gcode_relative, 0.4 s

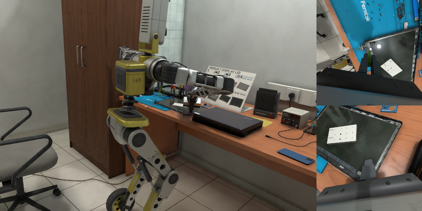R 407 46 772, 37 51 -78, 79 -61 -2, 0. L 312 311 868, -1 2 -100, 96 -27 -2, 10. Base. Camera -671 -1324 1320, 49 82 -29, 86 -50 4

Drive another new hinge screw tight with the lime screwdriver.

T2 G91 G1 X1.0 Y-0.5 Z-0.1 A-1.0 B0.7 C-47.9 S0.2
